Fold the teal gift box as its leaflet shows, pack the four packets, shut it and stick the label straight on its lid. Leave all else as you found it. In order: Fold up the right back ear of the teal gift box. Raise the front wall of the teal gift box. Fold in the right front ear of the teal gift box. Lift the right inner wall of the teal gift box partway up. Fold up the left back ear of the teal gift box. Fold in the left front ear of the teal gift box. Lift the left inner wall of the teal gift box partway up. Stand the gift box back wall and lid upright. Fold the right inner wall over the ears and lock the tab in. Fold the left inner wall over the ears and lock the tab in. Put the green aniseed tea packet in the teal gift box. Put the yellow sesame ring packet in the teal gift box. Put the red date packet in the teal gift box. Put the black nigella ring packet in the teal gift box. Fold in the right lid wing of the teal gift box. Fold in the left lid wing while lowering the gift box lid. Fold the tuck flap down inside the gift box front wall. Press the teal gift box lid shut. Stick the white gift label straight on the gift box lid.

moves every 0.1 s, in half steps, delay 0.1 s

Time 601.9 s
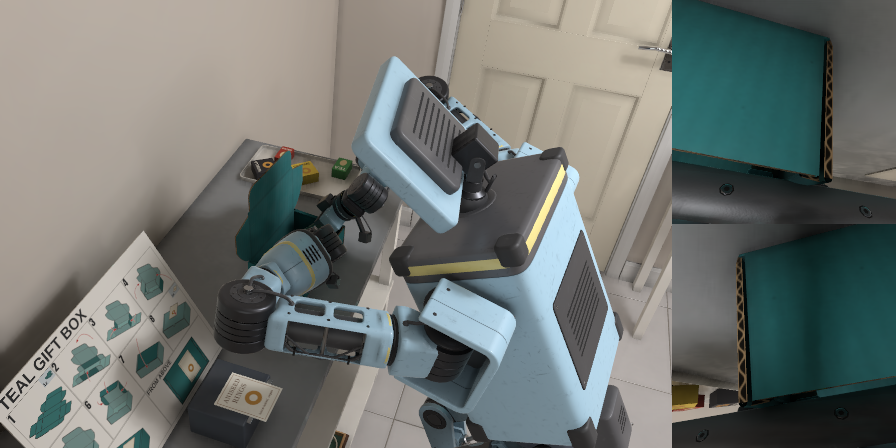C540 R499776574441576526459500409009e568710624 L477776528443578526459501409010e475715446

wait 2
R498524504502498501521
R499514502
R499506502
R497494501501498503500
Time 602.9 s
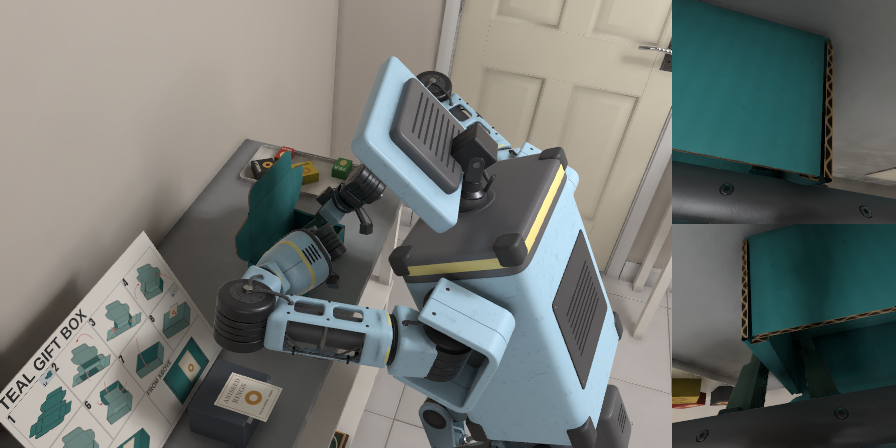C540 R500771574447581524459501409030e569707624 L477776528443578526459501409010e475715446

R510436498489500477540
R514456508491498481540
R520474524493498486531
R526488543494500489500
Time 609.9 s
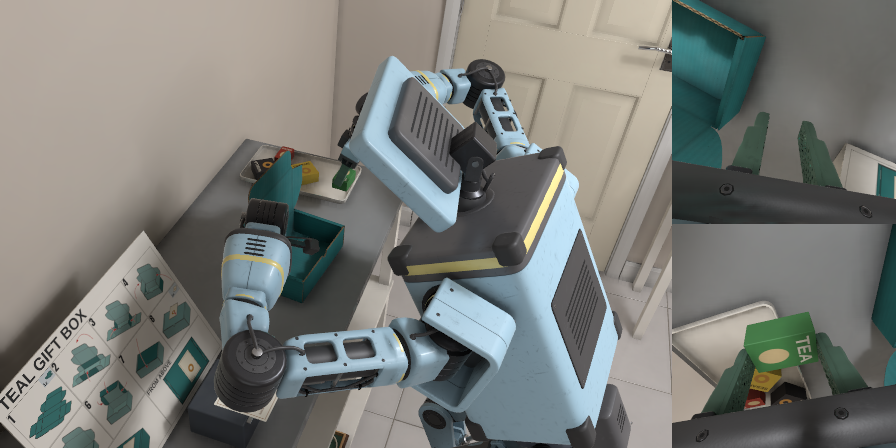C540 R518755601472595512462500408059e602703635 L479752504496597525477523405030e481710414

R467500404500500500500
R464502406500502500500e416470462
R461502407 L500500500
R461500407
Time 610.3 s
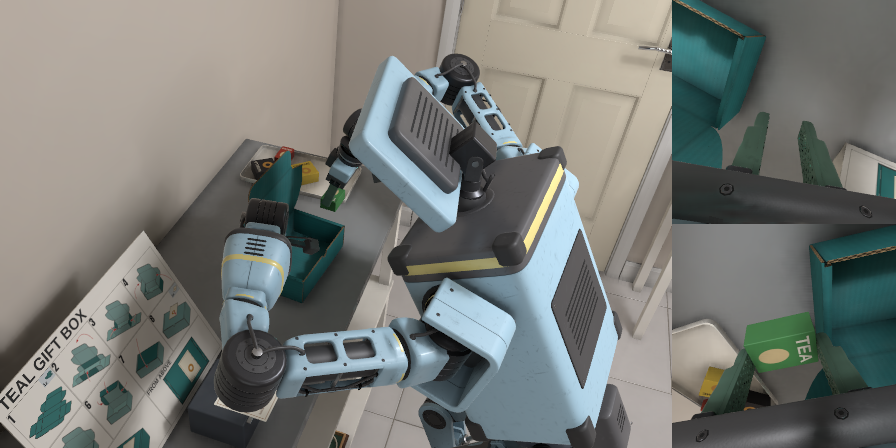C540 R511755580472595512461500408059e584697628 L479752504496597525477523405030e481710414

R463502408
R463502408500500500500
R461502407500502500500e425484433
R462502405e430484426
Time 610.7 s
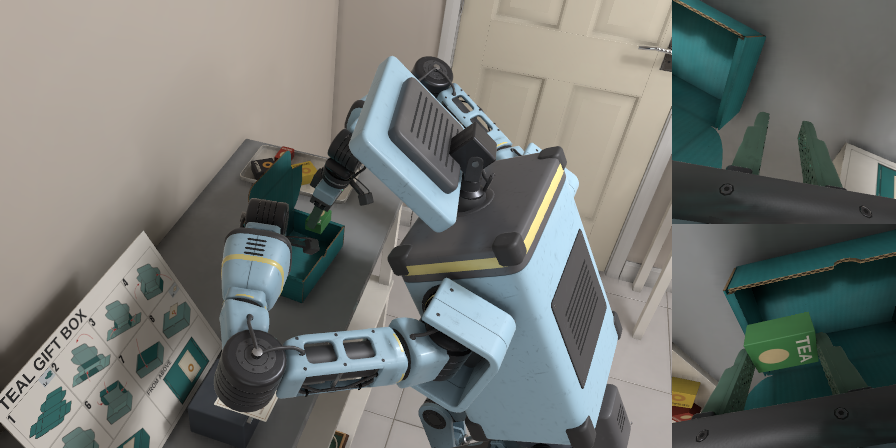C540 R503756559473595512461501408059e565694616 L479751504496597524477523405030e481710414

R462502405e434492423
R466502416499500502500
R474500433
R486500463
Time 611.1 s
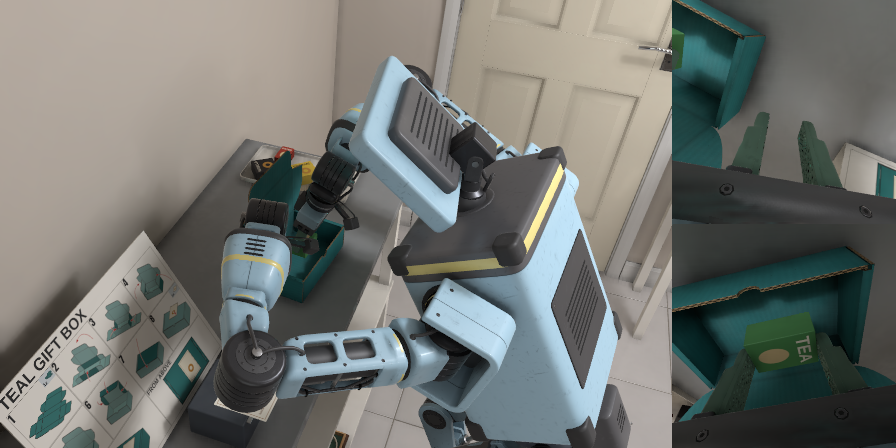C540 R496756539472595513460500408059e551692600 L479751504496597525477523405030e481710414

R496500489
hold
hold
R500500500
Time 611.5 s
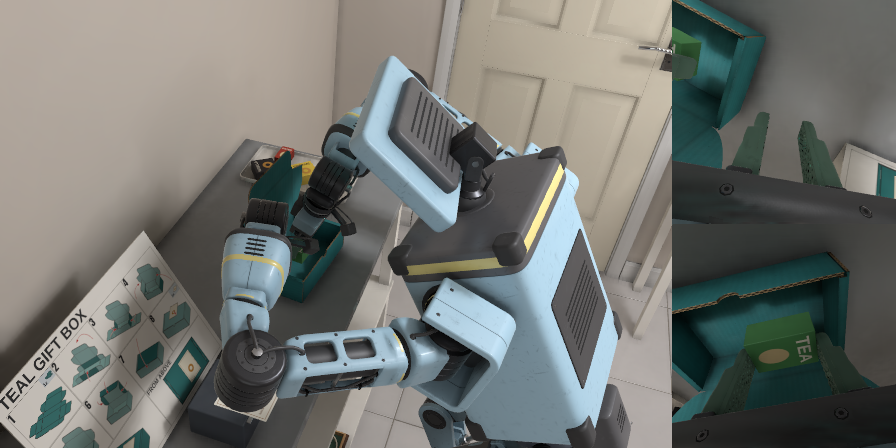C540 R495756536472595512460500408059e549692596 L479752504496597525477523405030e481710414

hold
R502498501
R503498499
hold
hold
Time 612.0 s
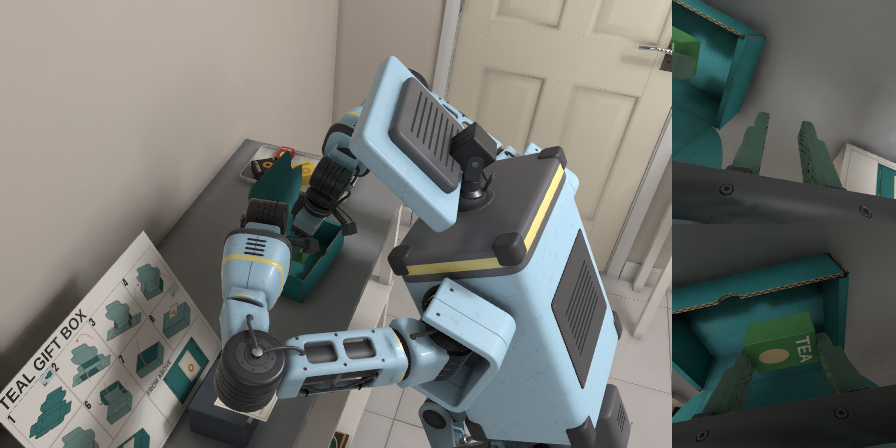C540 R495756536472595512460500408059e549692596 L479752504496597525477523405030e481710414

hold
R476508513
R452518522
R444526525500502500500
R450530523
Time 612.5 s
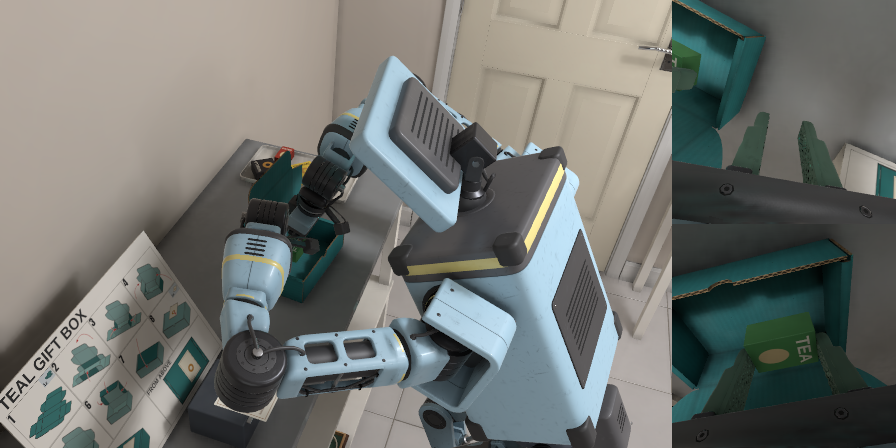C540 R490758538472595512460500408059e548694596 L479751504496597525477523405030e481710414

R464540516
R477550511
R486554507e487526494
R489552506e488522492
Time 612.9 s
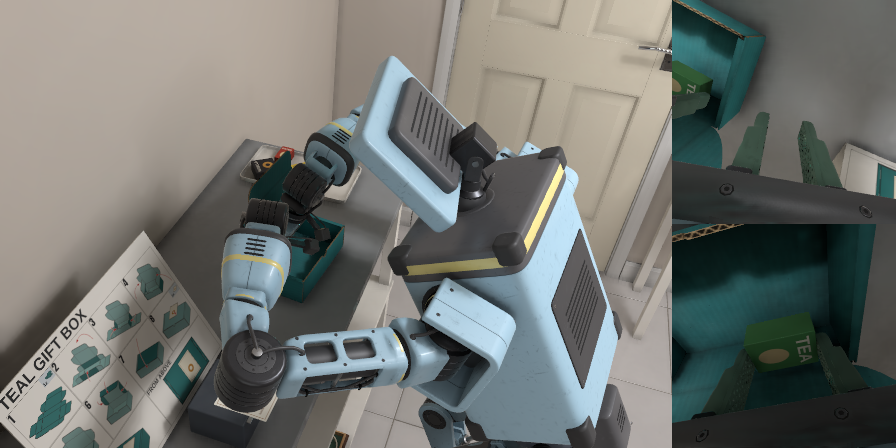C540 R481767542472595512459500409059e544701595 L479752504496597525477523405030e481710414

R487538505
R489522506500500500512
R494508504
hold
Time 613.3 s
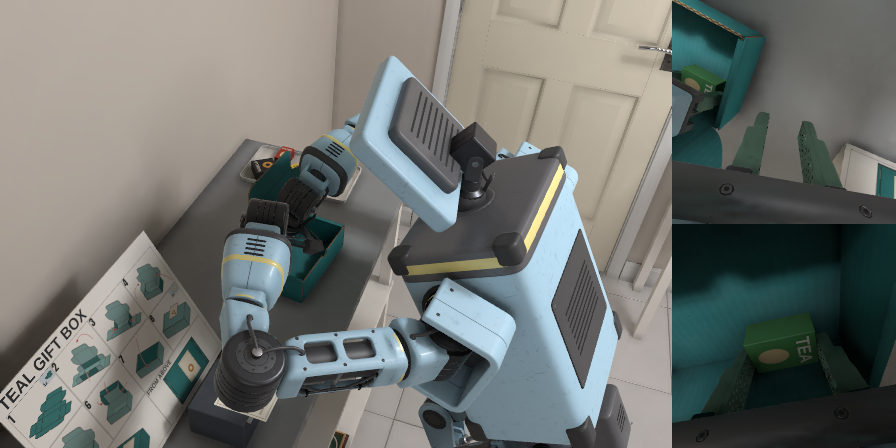C540 R479775543472595512459500409060e543705594 L479752504496597525477523405030e481710414

hold
R500496500
R505470498
R511444494
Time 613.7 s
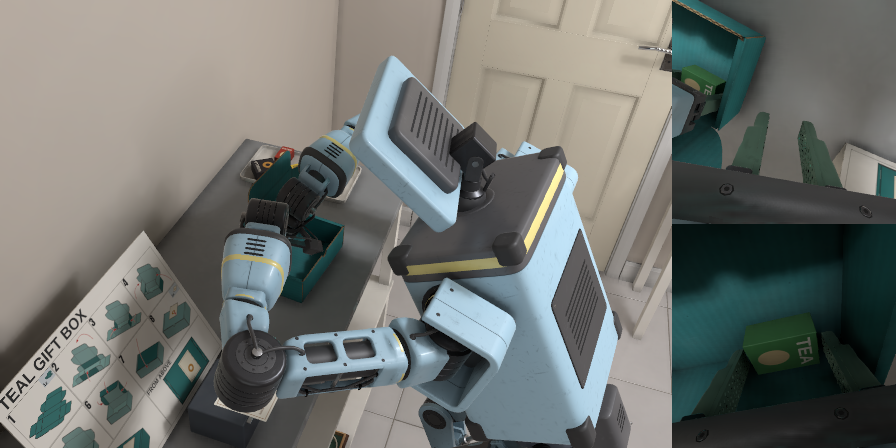C540 R478775543472595513459500409071e543705594 L479752504496597525477523405030e481710414

R528432487
R543436478500500500507
R545446483
R540460499500502500500
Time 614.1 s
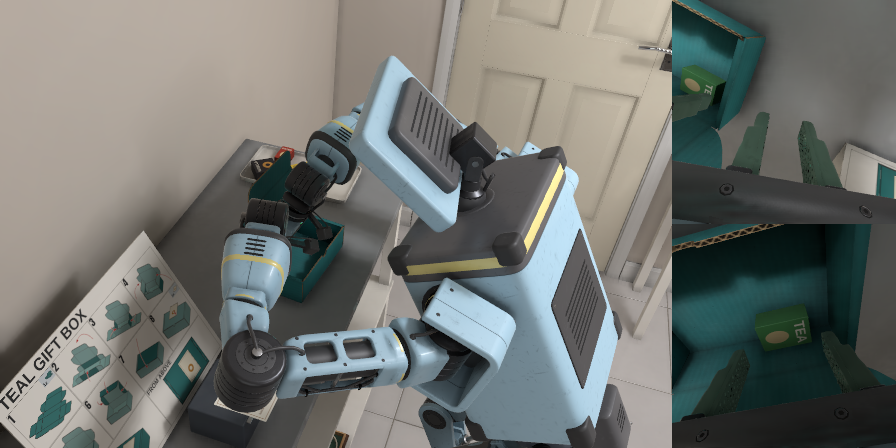C540 R484762541472595512459500409072e546697595 L479752504496597525477523405030e481710414

R536476523500504500500
R535490543501506498500
R538498566500508500500e545490551
R543502584500510500500
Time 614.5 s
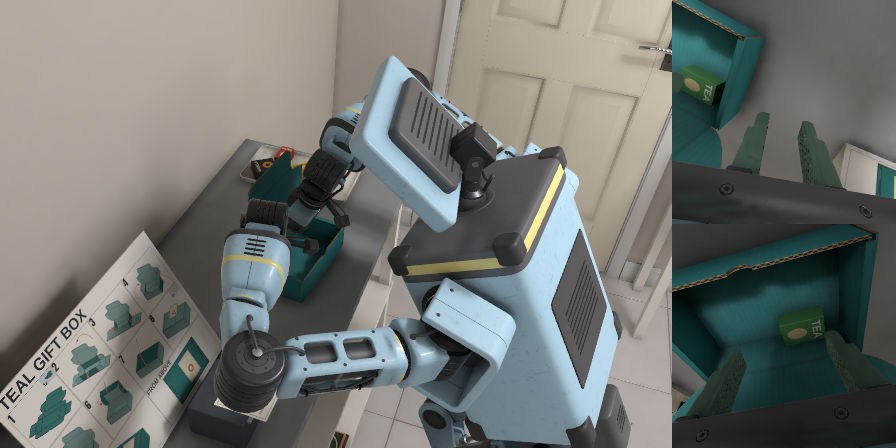C540 R492756545472595514457500410078e551693601 L479752504496597525477523405030e481710414

R546504592498512499500
R546504592498512499500
R546504592501510498500
R547502590503510499500e572506553
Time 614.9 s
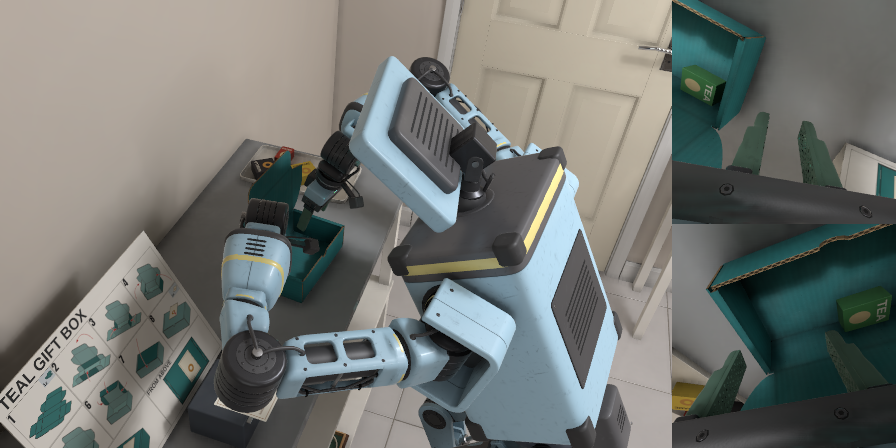C540 R502757564473595515449499414078e565694616 L479751504496597525477523405030e481710414

R547502590501512498500e577506548
R547504590500512500500e578514545
R546504592500512500500e582518542
R539502593500514500500e576522535
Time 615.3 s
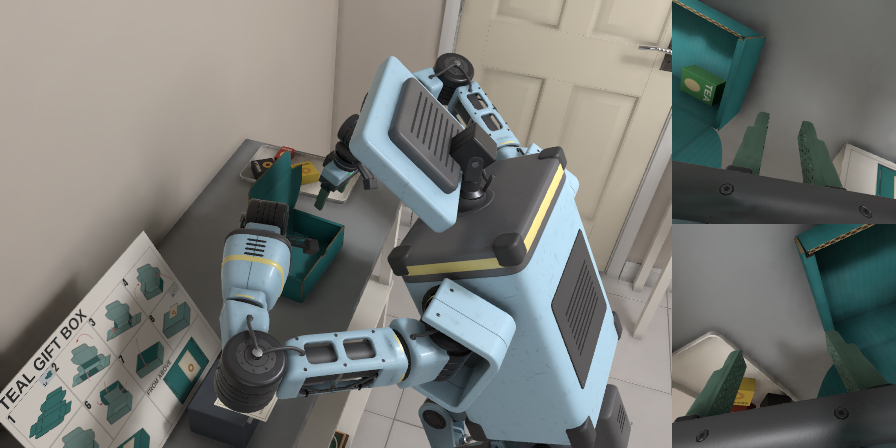C540 R512757585475595518442500418078e582696627 L479752504496597525477523405030e481710414

R524506592501518498500e557520524
R504510592501522498500e535516514
R475512588500528500500
R453512584500532500500
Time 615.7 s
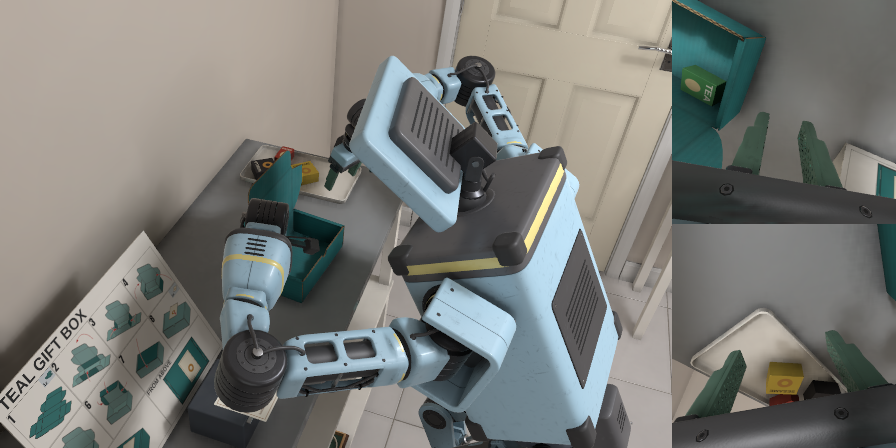C540 R517758605478595521432500427078e595701633 L479752504496597525477523405030e481710414

R436512576502534501500
R428514570502534501500
R432512561502530501500e438500478
R445510547502526501500
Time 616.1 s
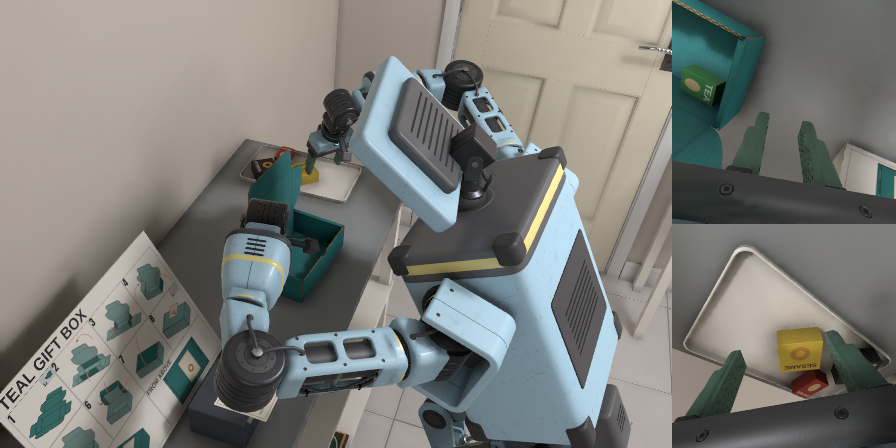C540 R504761623484595526416500446078e587703632 L479752504496597525477523405030e481710414

R469504525502516501500
R490502507
hold
hold
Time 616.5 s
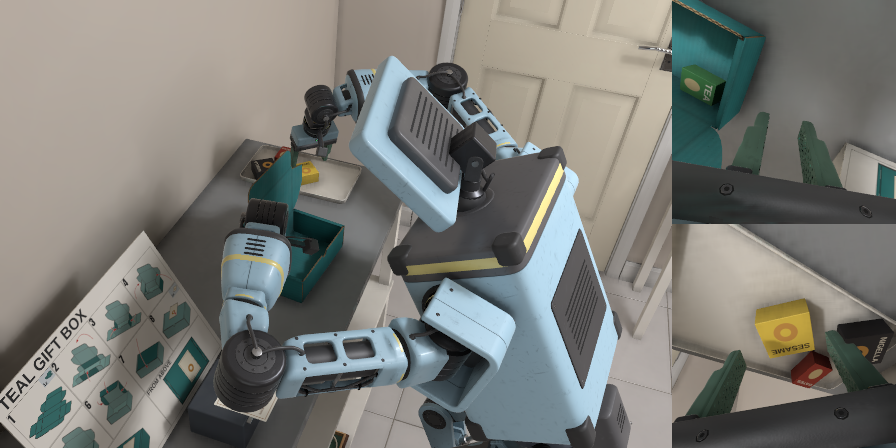C540 R496763629488595528410501457078e579703628 L479752504496597525477523405030e481710414

R492528512
R486558522
R487564523
R492548518
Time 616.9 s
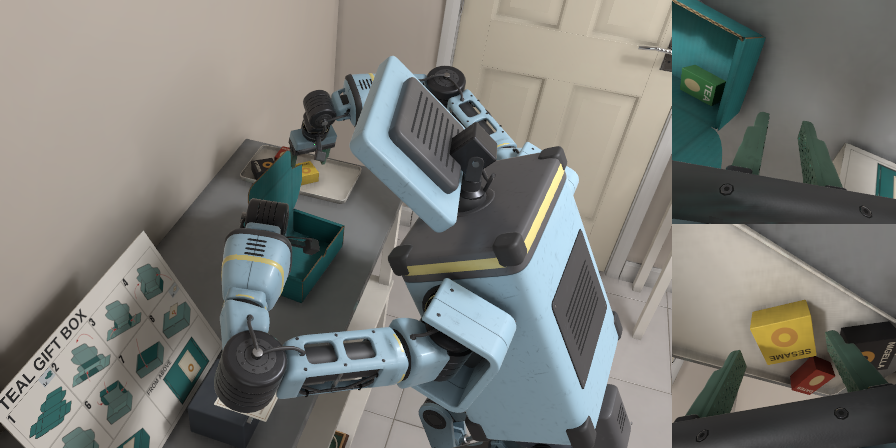C540 R495769631487595528410501457078e578706629 L479752504496597525477523405030e481710414

R496526509
hold
hold
R500500500500500500497
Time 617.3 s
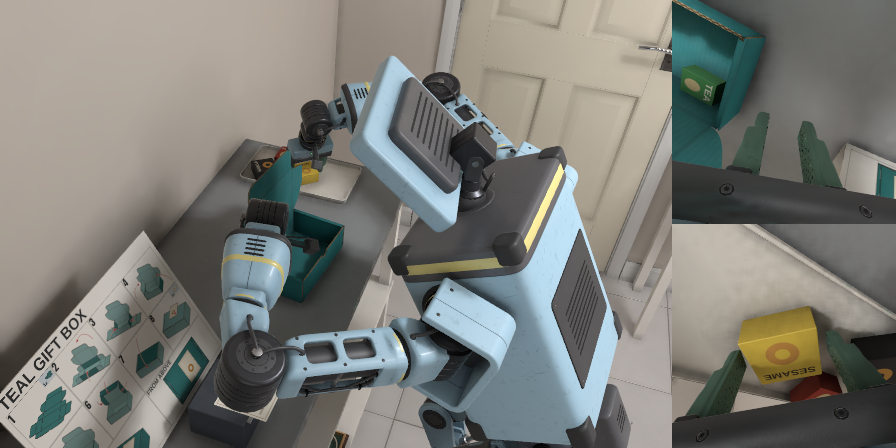C540 R494776634487595528410501457078e576710629 L479752504496597525477523405030e481710414

hold
R500500500500500500497
hold
R500500500500500500497
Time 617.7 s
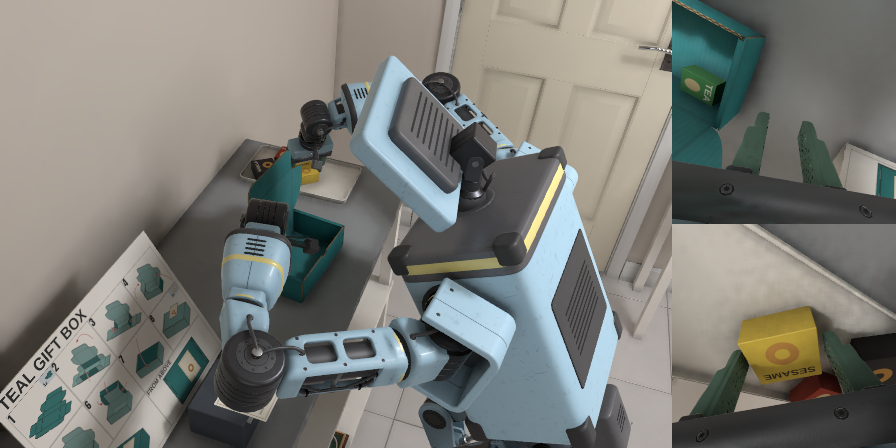C540 R494776634487595528410501457073e576710629 L479752504496597525477523405030e481710414

hold
R500500500500500500497
hold
R500500500500500500497
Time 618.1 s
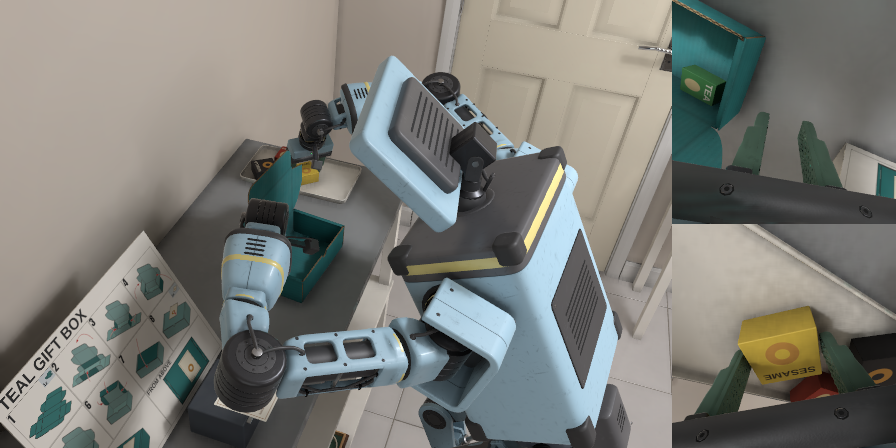C540 R494776634487595528410501457067e576710629 L479752504496597525477523405030e481710414

hold
R500500500500500500497
hold
R500500500500500500497
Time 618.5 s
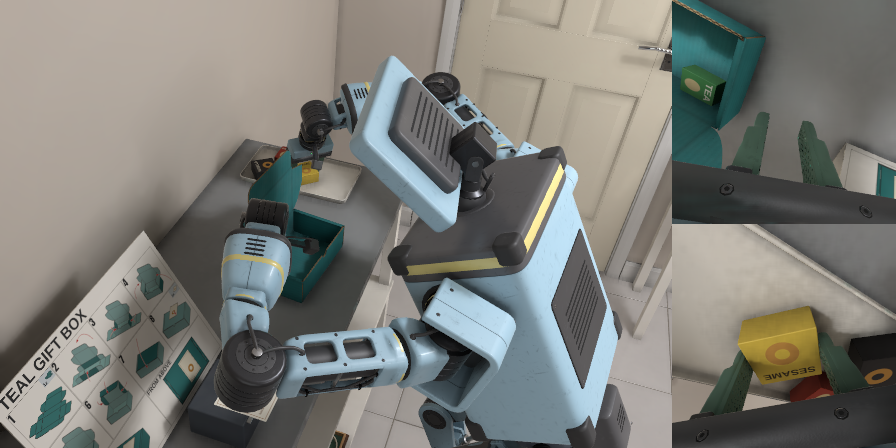C540 R494776634487595528410501457060e576710629 L479752504496597525477523405030e481710414

hold
R500500500500500500497
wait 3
R505468498
R511440494
R520436485500496500500
R527450475500490500500
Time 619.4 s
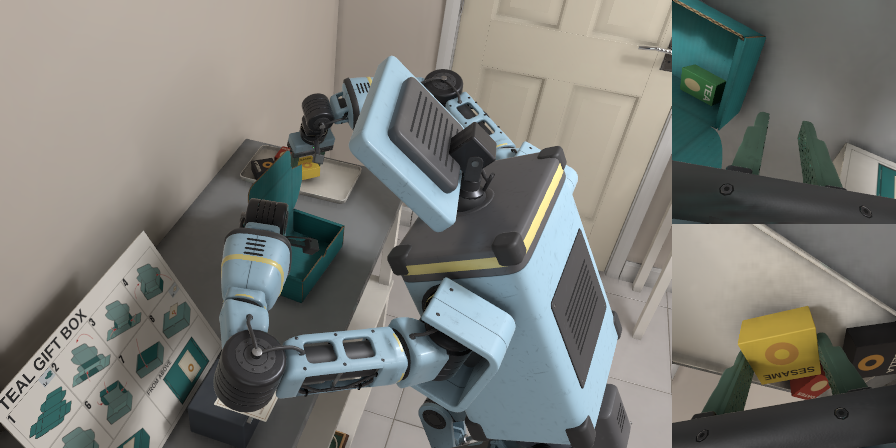C540 R495769633487595528410500457059e578707629 L479752504496597525477523405030e481710414

R538464460500484500500e540474509
R551478446498478499500
R561482434498472499500
R565480426500468500500
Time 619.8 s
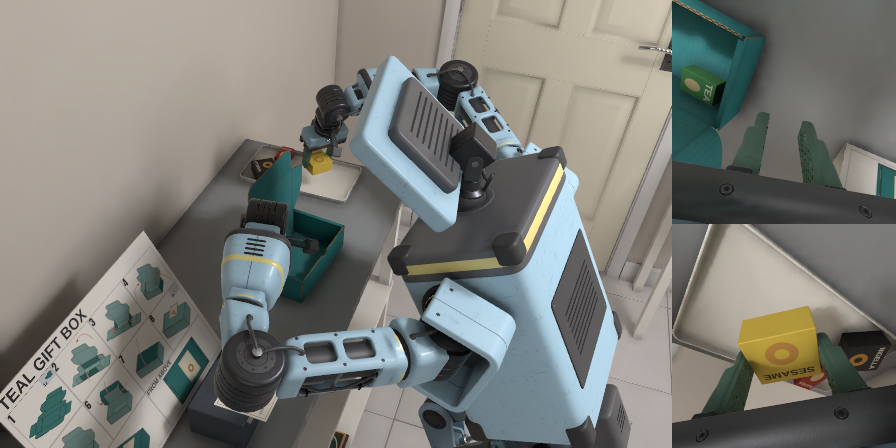C540 R503761625484595526416500447059e587702631 L479752504496597525477523405030e481710414

R560480417500468500500
R548484410498468499500
R525488403499472497500e493480492
R505492399499474497500e465476484
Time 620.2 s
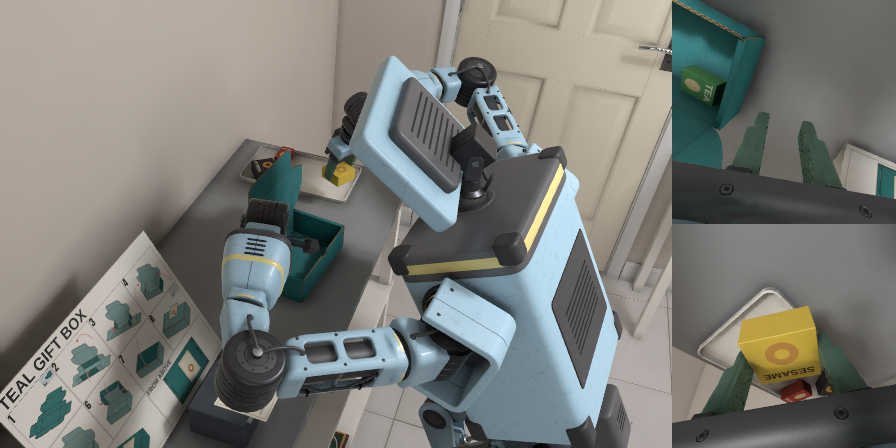C540 R517757607477595522431500428059e596701634 L479751504496597525477523405030e481710414

R483498398498478499500e443478476
R468502402500482500500e427476467
R463504404500484500500
R463502404500484500500
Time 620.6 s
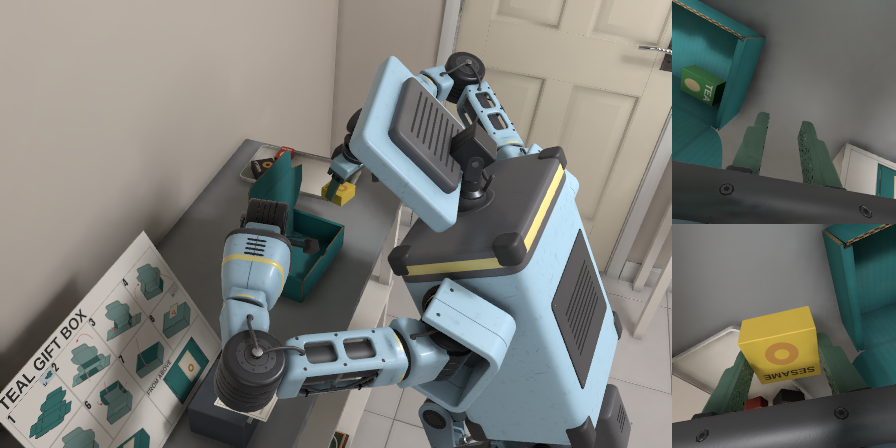C540 R514756585475595518444501417059e585696628 L479752504496597525477523405030e481710414

R461502403498484499500
R463502404498486499500e426488446
R467502414499486502500e437488447
R473502430499488502500e450494455
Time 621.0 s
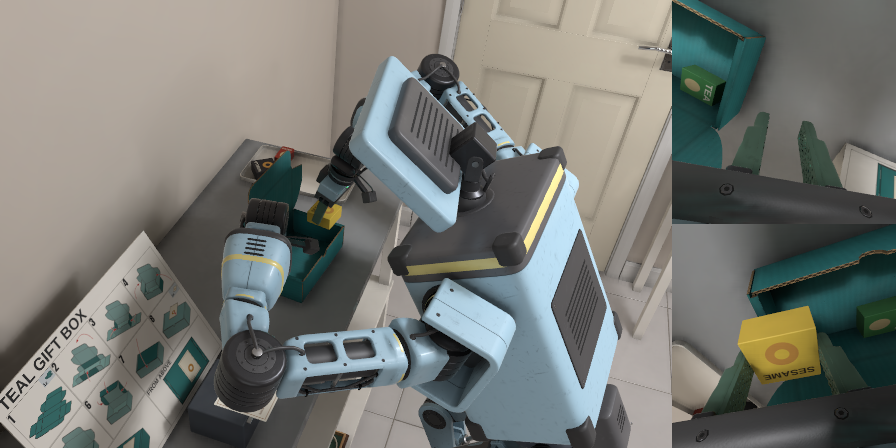C540 R507756564473595514454501411059e567693617 L479752504496597524477523405030e481710414

R485502460500494500500
hold
hold
hold
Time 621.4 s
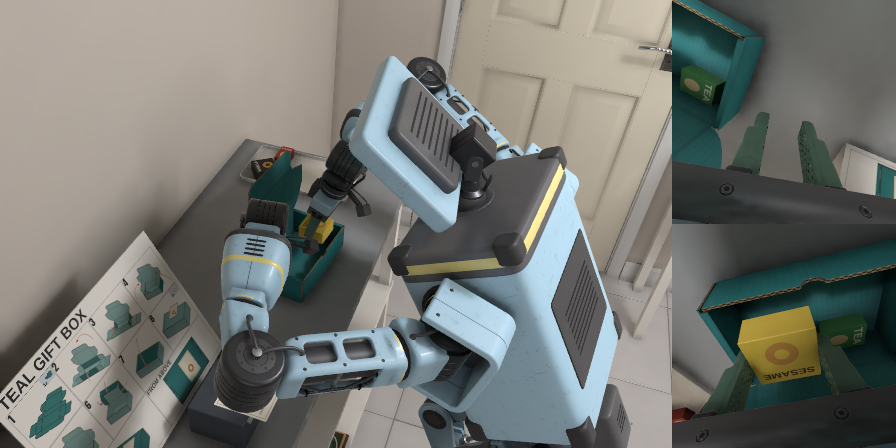C540 R503757554472595513459501409059e560692611 L479752504496597525477523405030e481710414

hold
hold
R474512514
R447524529
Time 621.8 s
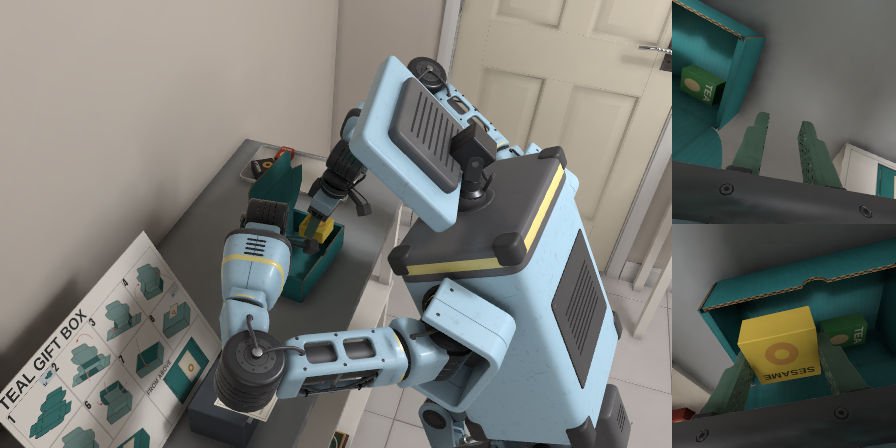C540 R502757554472595513459500409059e561692611 L479752504496597525477523405030e481710414

R445540528500502500500
R460552521
R474562512
R483564508e486530498
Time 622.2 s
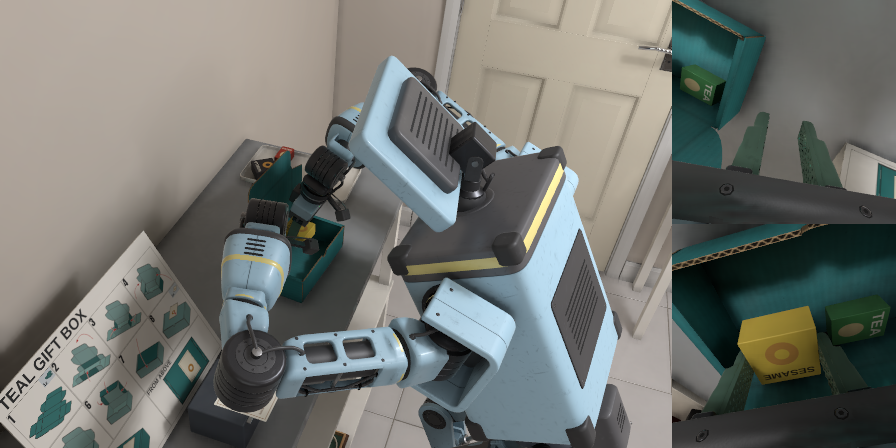C540 R492767560473595513458500409059e557699610 L479752504496597525477523405030e481710414

R488550508
R488530508500500500512
R492512503
hold
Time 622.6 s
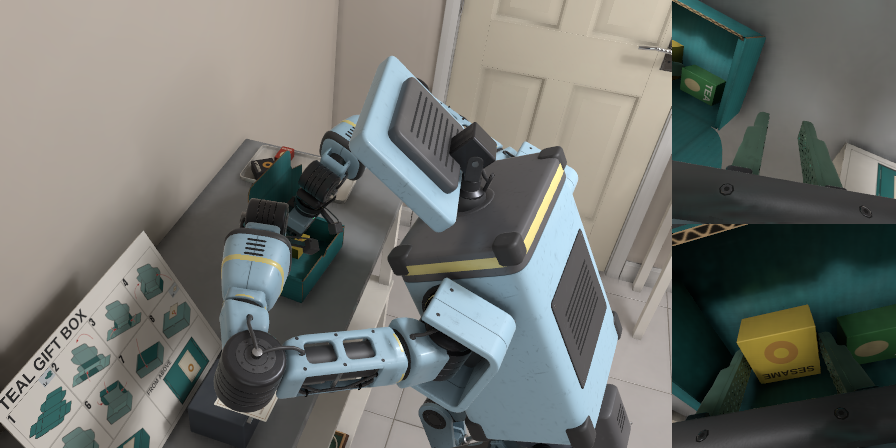C540 R489776561473595513458500409071e554704610 L479752504496597525477523405030e481710414

hold
R500494500
R505468498
R511440494
R526428486
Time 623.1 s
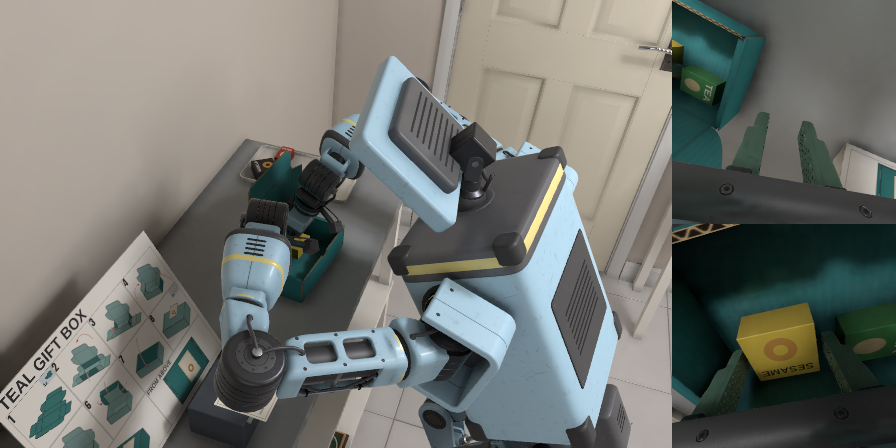C540 R489773561473595513458500409071e555703610 L479752504496597525477523405030e481710414

R537432482
R538446493
R534464511500500500500e532474517
R532482535
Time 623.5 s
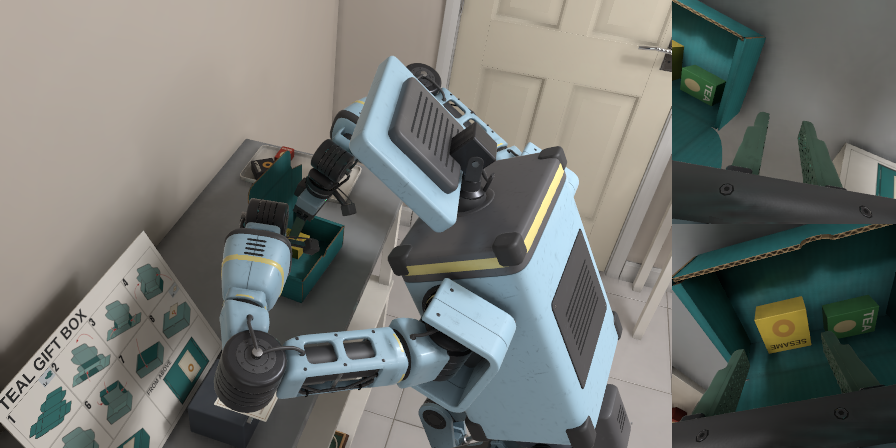C540 R496759558472595513458500409071e559695611 L479752504496597525477523405030e481710414

R536494556499498502500
R540500576501498503500
R545504589
R549504591502498501500e588516554
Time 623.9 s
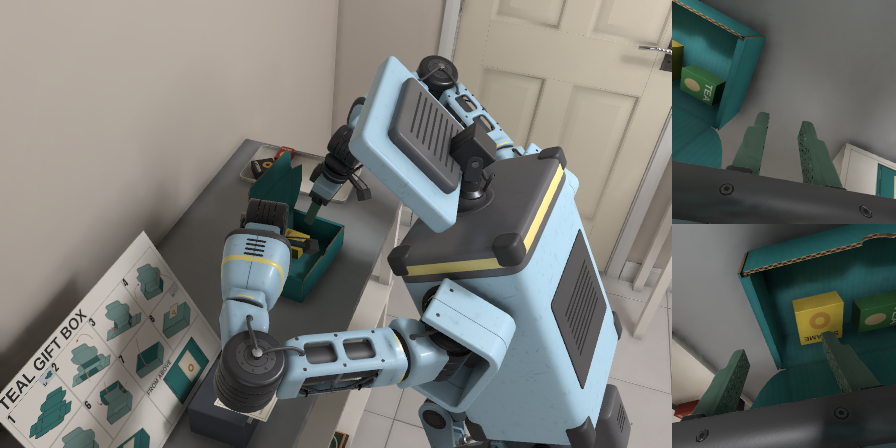C540 R504757570471595513459500409071e571695621 L479752504496597525477523405030e481710414

R549504591e593514547
R544502591501498503500
R539502593
R524506597502498501500
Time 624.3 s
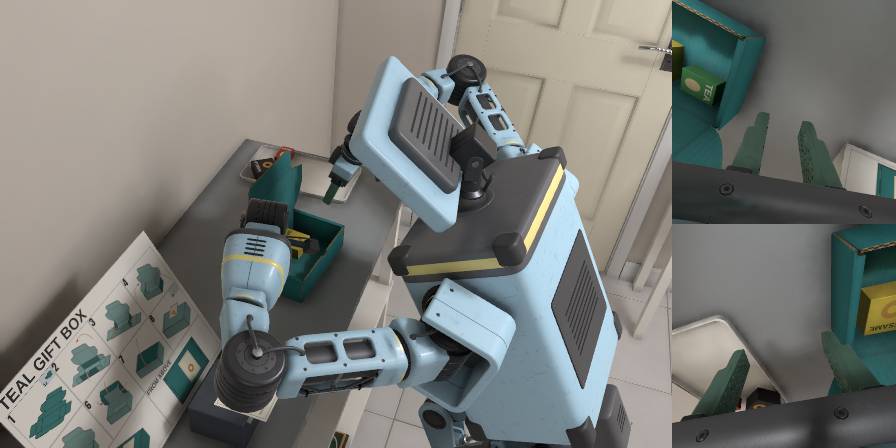C540 R514757591469594513461500408071e591699632 L479751504496597525477523405030e481710414

R501506599502498501500
R475508597501498503500e525514507
R456508590501498503500
R442508583503498503500
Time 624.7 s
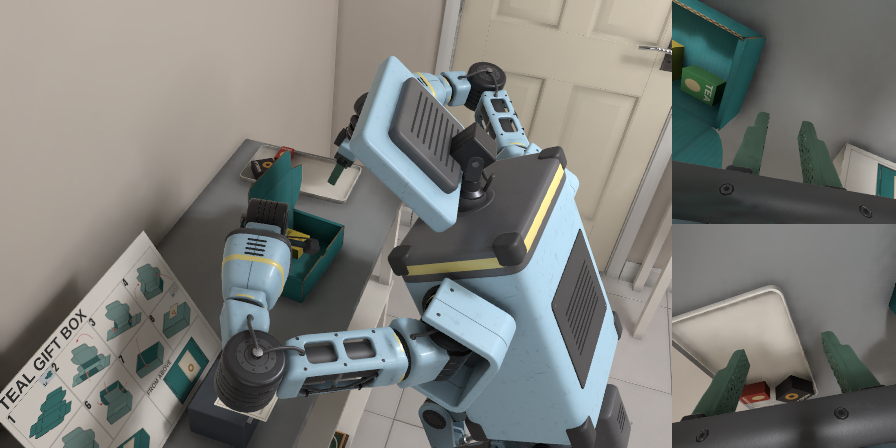C540 R514759612467594513462500407071e603705636 L479751504496597525477523405030e481710414

R435508578
R434508577503498503500
R434508577
R433506579503498503500e449506487
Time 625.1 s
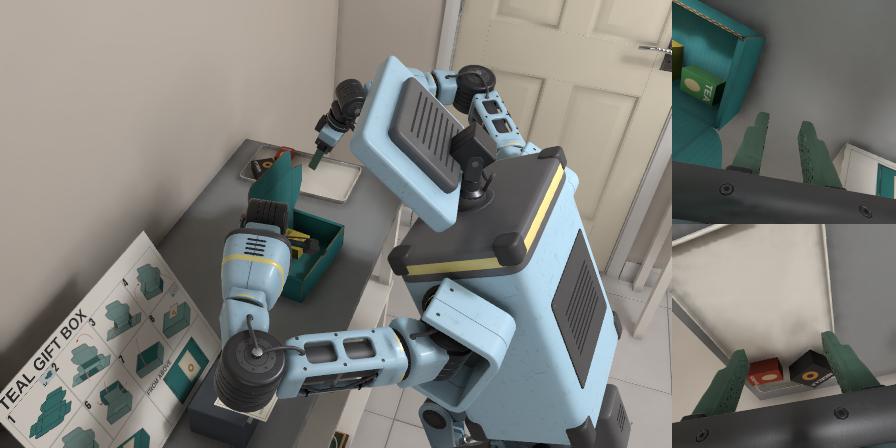C540 R501761630465593514464500407071e597708636 L479752504496597525477523405030e481710414

R433506579502498505500e441504484
R440506569503498503500e444512483
R451504554501498503500e448512483
R471502530
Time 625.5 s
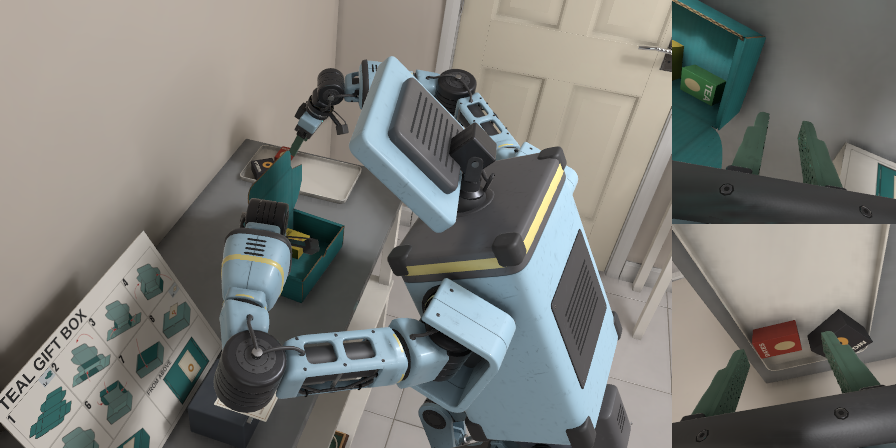C540 R487762647463592514465500406071e585710632 L479751504496597525477523405030e481710414

hold
hold
R499500497
R497506501
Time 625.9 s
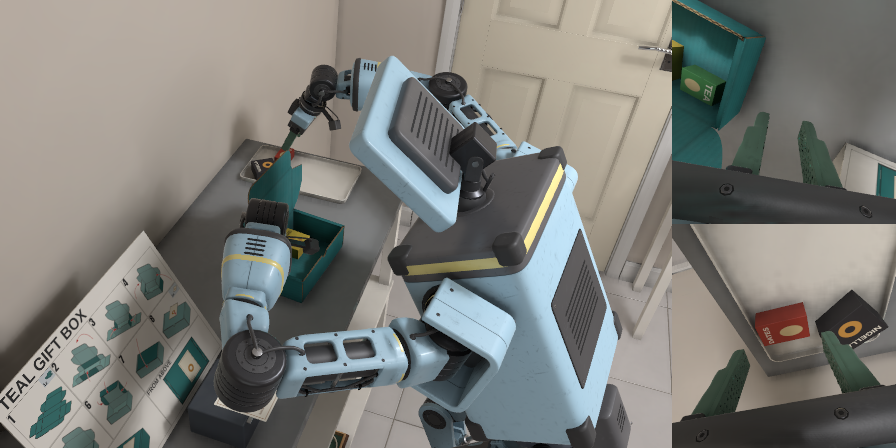C540 R483763651462592514466500406071e581711631 L479752504496597525477523405030e481710414

R493528506500498500500
R487550509
R482556510
R483546508
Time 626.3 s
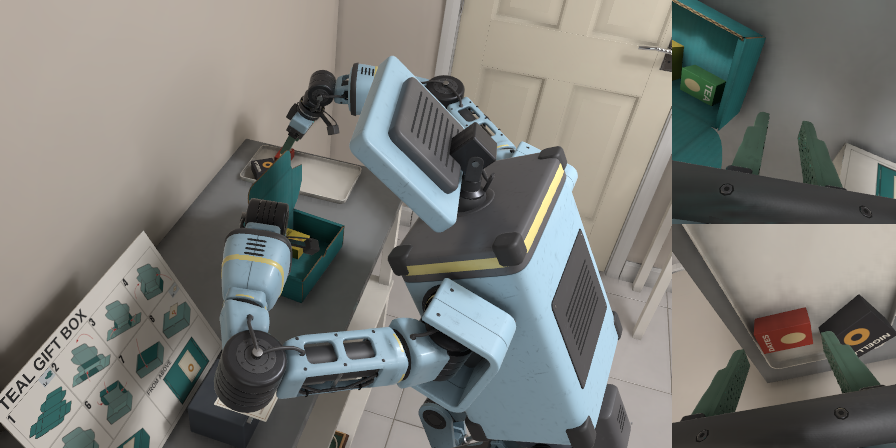C540 R482769652462592513466500406071e579714630 L479752504496597525477523405030e481710414

R490524502502500501500
hold
hold
R500500500500500500497
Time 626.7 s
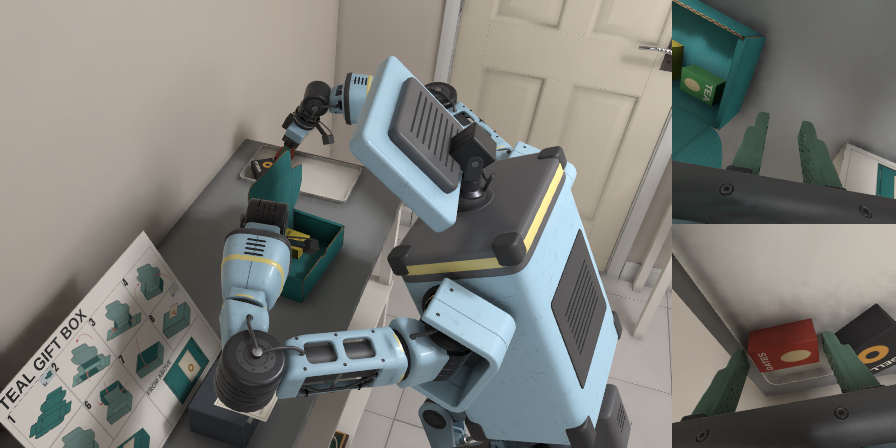C540 R480775653462591514467500406071e576717629 L479752504496597525477523405030e481710414

hold
R500500500
R500500500500500500497
hold
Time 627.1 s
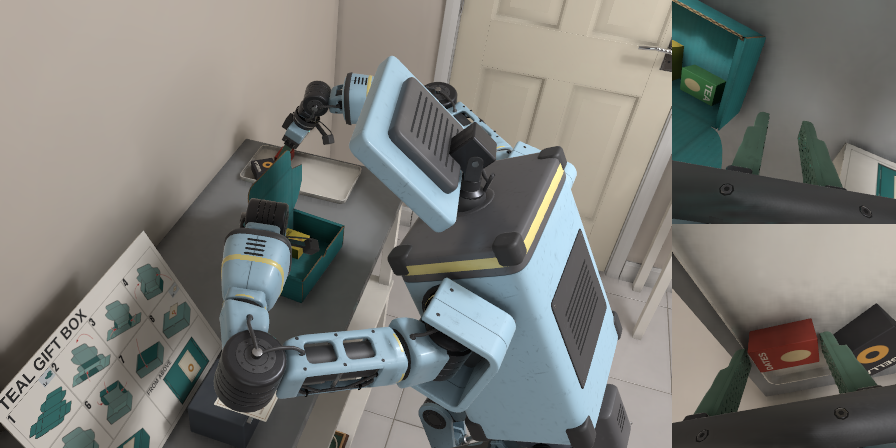C540 R480775653462591514467500406068e576717629 L479752504496597525477523405030e481710414

R500500500500500500497
hold
R500500500500500500497
hold
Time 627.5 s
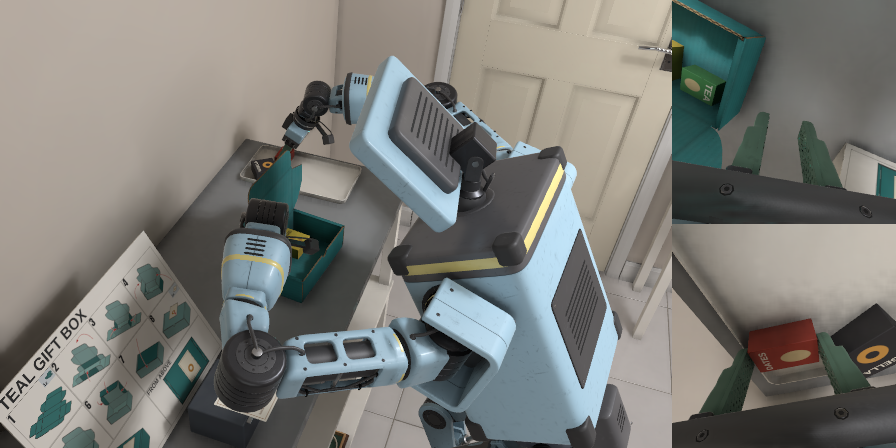C540 R480775653462591514467500406062e576717629 L479752504496597525477523405030e481710414

R500500500500500500497
hold
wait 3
R505468498
R513438495
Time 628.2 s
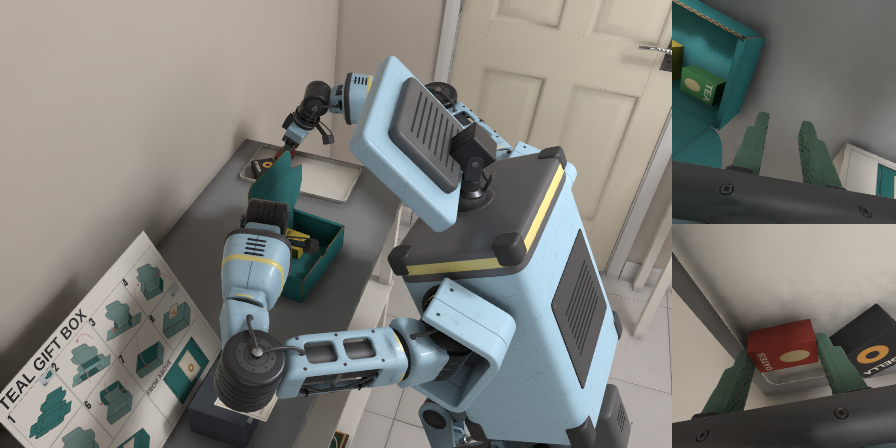C540 R480774653462592514467501406059e576717629 L479752504496597525477523405030e481710414

R519436487
R527454475
R539470458
R549484441500502500500
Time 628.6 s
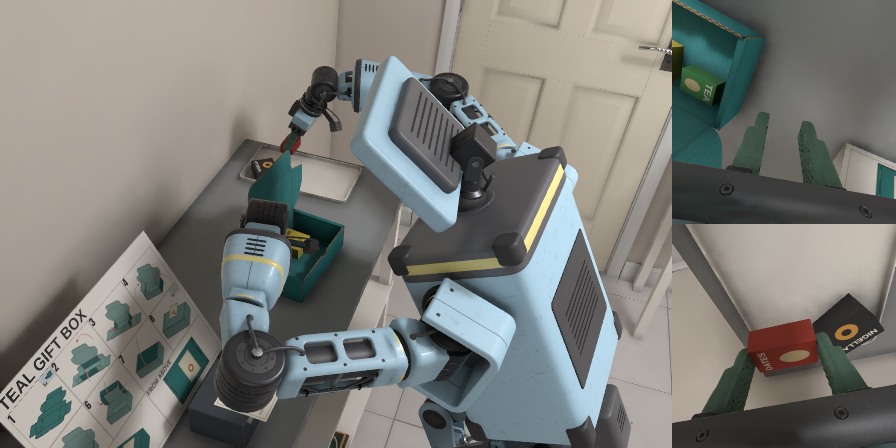C540 R485762649462591514467501406059e581711631 L479752504496597525477523405030e481710414

R559490428e559482516
R565490420498502499500e562482513
R566490418498504499500e557488511
R565488420e551490508
